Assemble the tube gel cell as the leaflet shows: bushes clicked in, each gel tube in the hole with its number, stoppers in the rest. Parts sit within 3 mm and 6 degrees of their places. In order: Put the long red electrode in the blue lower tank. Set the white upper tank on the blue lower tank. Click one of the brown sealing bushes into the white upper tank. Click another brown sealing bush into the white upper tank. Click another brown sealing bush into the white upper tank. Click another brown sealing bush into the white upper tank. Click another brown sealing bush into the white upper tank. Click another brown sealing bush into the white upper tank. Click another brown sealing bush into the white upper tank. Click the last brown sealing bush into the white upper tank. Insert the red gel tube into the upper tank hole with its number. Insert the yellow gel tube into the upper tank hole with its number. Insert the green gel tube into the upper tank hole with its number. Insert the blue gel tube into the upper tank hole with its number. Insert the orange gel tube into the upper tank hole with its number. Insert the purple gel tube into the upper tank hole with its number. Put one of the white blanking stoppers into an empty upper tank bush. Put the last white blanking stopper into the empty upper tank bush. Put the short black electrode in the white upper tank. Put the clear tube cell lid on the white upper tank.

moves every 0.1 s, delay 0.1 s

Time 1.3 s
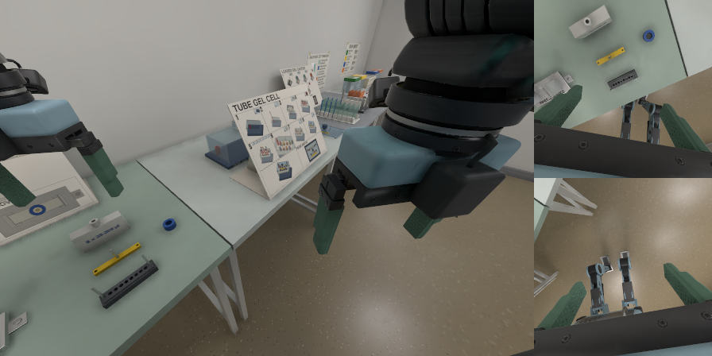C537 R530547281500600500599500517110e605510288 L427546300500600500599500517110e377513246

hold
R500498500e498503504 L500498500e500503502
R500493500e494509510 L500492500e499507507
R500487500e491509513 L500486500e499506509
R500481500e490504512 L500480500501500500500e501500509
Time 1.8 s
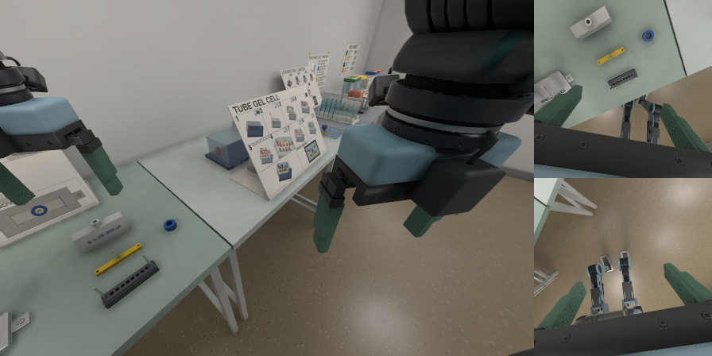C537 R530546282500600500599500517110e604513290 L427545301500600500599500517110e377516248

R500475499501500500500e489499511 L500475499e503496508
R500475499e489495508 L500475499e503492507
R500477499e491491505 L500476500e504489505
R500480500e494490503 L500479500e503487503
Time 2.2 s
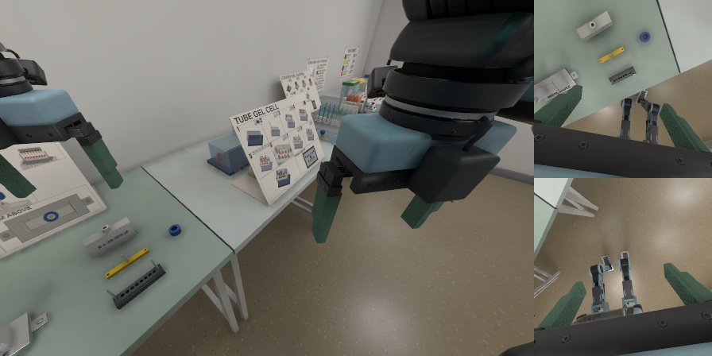C537 R529545284499600501599501517110e599522297 L427543303500600501599500517110e377523254

R500479500e493489502 L500479500e503484501
R500481500e495488501 L500481500e502483499
R500479499e496486500 L500480499e502481499
R500478499e498481498 L500478500501500500500e502478497
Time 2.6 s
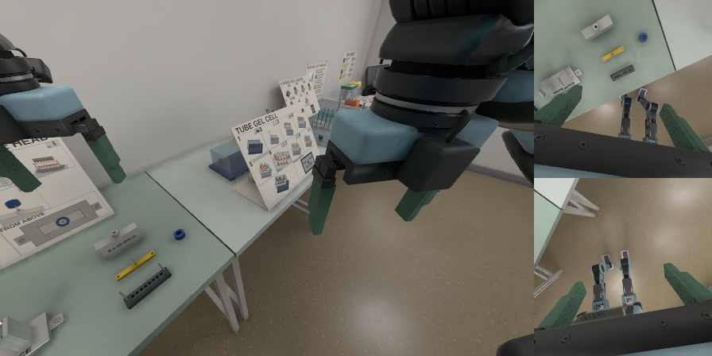C537 R529545287499600501599501517110e596527301 L426544306500600501599500517110e378526258

R500478500e500478495 L500477500e502477497
R500478500e501477494 L500477500e503476497
R500476500501500500500e501476493 L500476500e504476497
R500479500e501478493 L501479500e505478496
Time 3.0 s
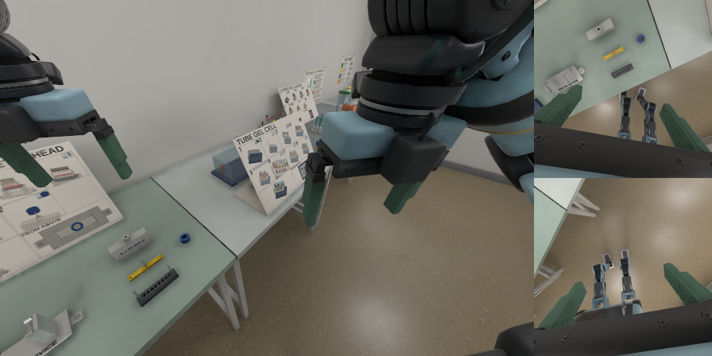C537 R528546292499600501599501517110e595529304 L425545310500600502599500517110e378528261

R500483501500500500500e502481492 L501484500499500500500e504481496
R500490501499500500500e504485491 L500491501e503483495
R500496502498500500500e503492494 L499497502499500500500
R500502502 L499503502
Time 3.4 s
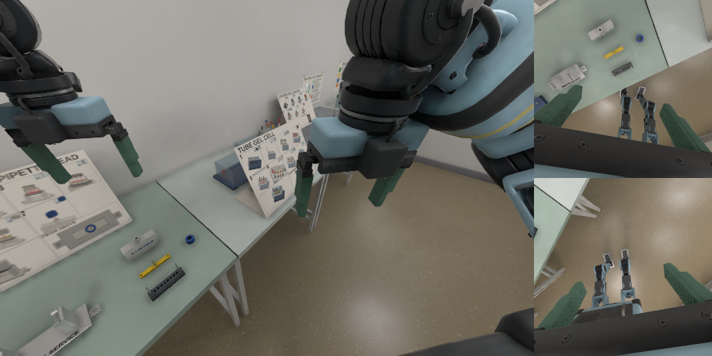C537 R527551298499600501599501517110e595532307 L424549317500600501599500517110e379530266

hold
hold
hold
hold
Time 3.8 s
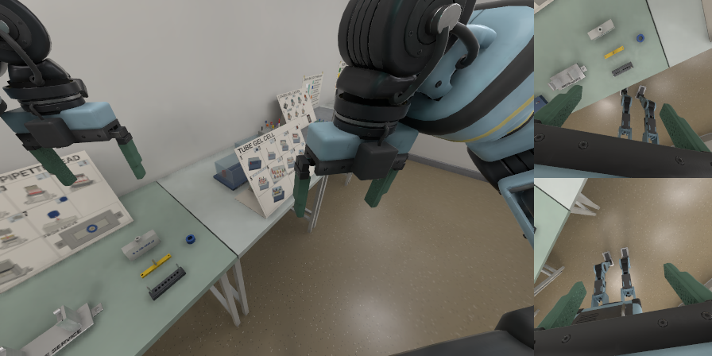C537 R527552299499600499599501517110e596532307 L424551318500600500599500517110e379530266

hold
L500500500 B501498502
B503495504
B505493506
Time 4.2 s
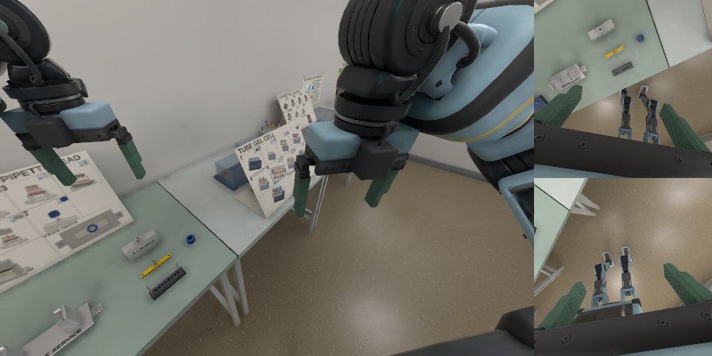C537 R527552299500600500599501517110e596532307 L424551318500600500599500517110e379530266

B506491507
B507489509
L500499500 B509487511
B510485513
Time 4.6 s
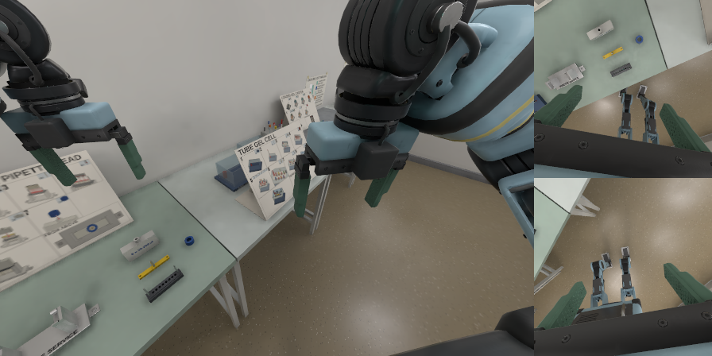C537 R527552299500600500599501517110e595532306 L424551318500600500599500517110e379530266

B512484514
B513482516
B514479517
B515477519
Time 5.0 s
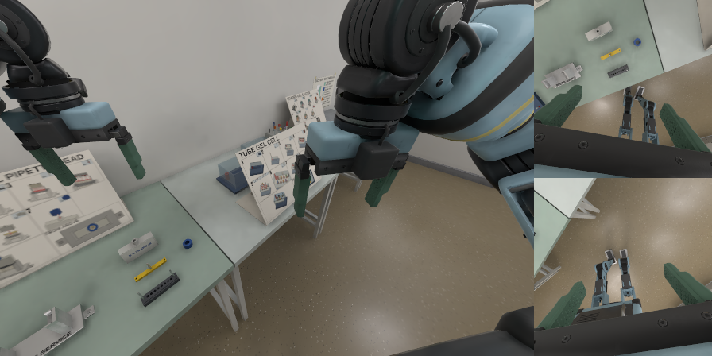C537 R527552299500600500599501517110e595532305 L424551318500600500599500517110e378530266

B517475521
B518474522
B519473523
B521471525
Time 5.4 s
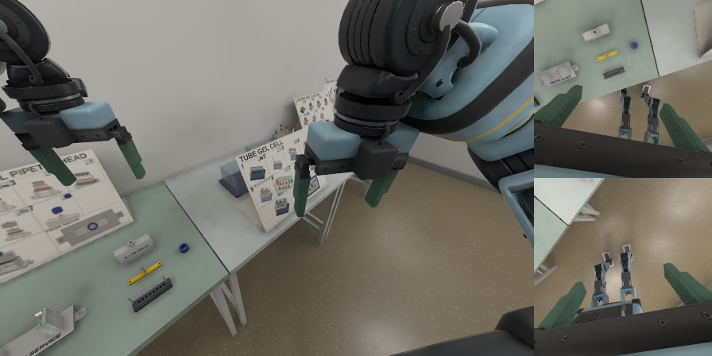C537 R527552299499600500599501517110e595532305 L424551318500600500599500517110e378530266

B522469526
B523468528
B523467529
B524466529
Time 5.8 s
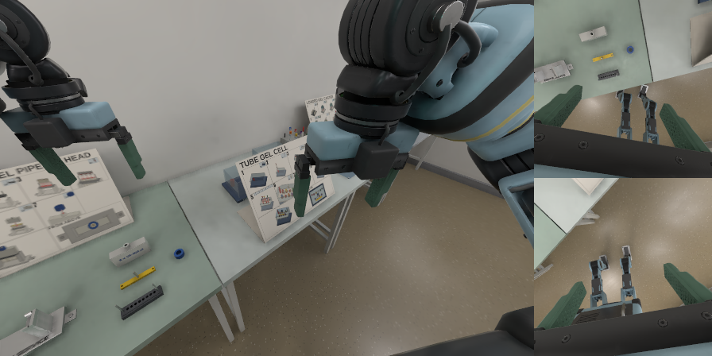C537 R527552299499600500599501517110e595532304 L424551318500600500599500517110e378530266

B525465530
B526463531
B526463532
B527462533
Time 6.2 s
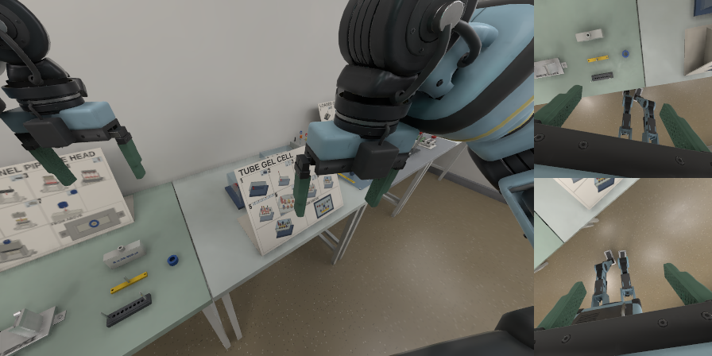C537 R527552299500600500599501517110e595532304 L424551318500600500599500517110e378530266

B527461533
B528460533
B528460534
B529460535
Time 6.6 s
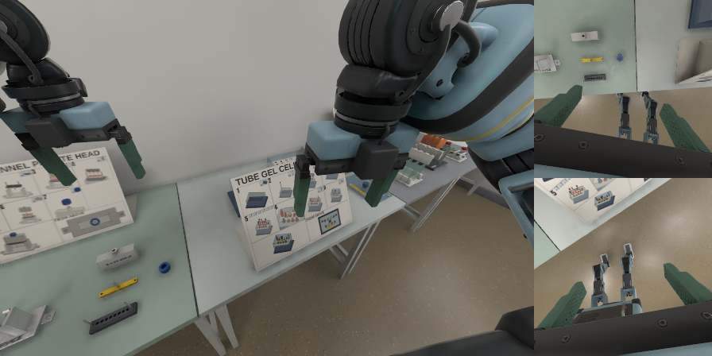C537 R527552299499600500599501517110e595532304 L424551318500600500599500517110e377530266

B529460535
B529460534
B528460534
B528460534
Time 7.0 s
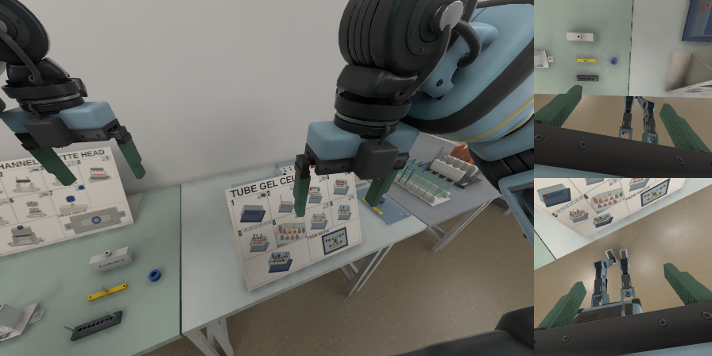C537 R527552299499600500599501517110e595532304 L424551318500600500599500517110e378530266

B528461534
B528461534
B528461534
B527461533
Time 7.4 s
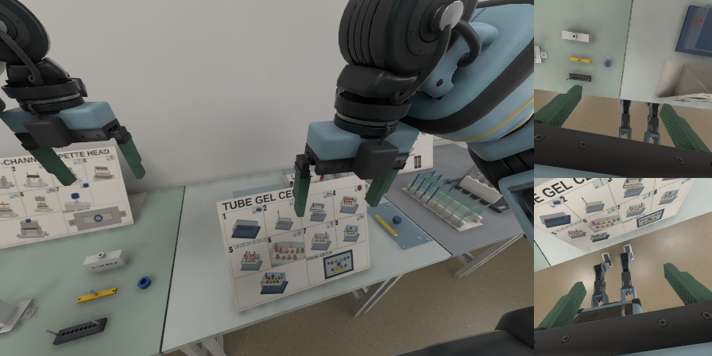C537 R527552299499600500599501517110e595532304 L424551318500600500599500517110e378530266

B527462532
B526463532
B526464531
B525465530
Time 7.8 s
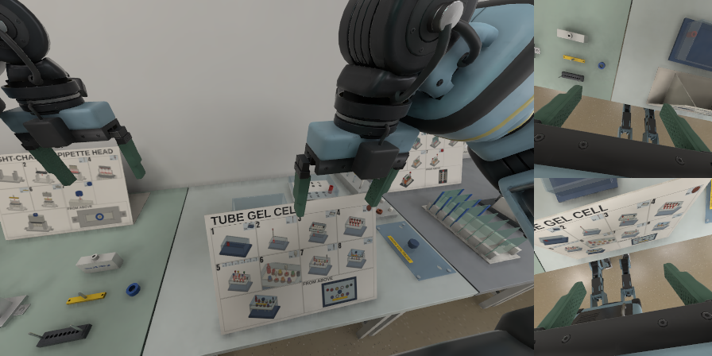C537 R527552299499600500599501517110e595532304 L424551318500600500599500517110e377530266

B524466529
B523467528
B522468527
B521470526
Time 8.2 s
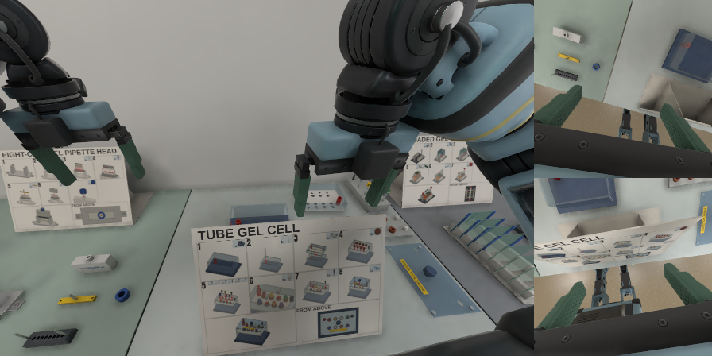C537 R527552299499600500599501517110e595532305 L424551318500600500599500517110e378530266

B520471525
B519473523
B518475521
B517476520
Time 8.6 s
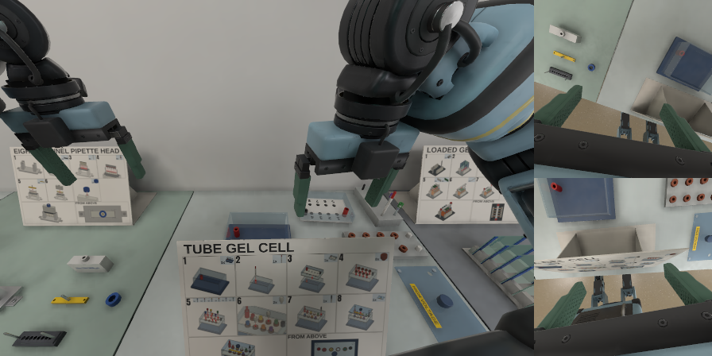C537 R527552299499600500599501517110e595532305 L424551318500600500599500517110e378530266

B515478519
B513480517
B512482516
B511484514
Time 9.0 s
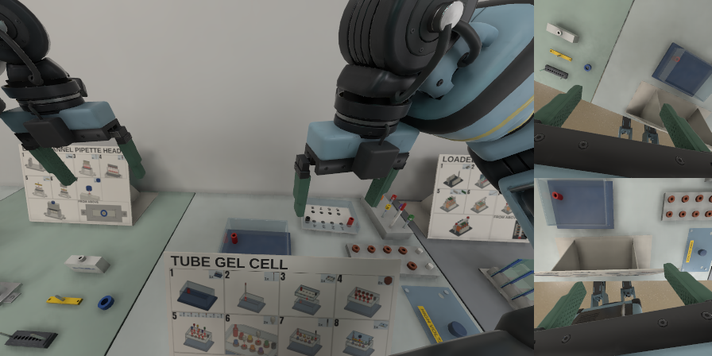C537 R527552299499600500599501517110e595532305 L424551318500600500599500517110e378530266

B510485512
B509487510
B507490509
B505492507
